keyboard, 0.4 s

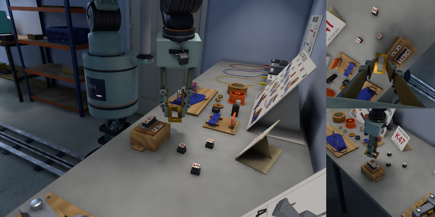R 50 295 650, 2 99 15, -100 2 1, 43. Camera 1217, 1 41 91, 100 -4 0

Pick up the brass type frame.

> a55 r17 s35 i5 e14 j2 x10
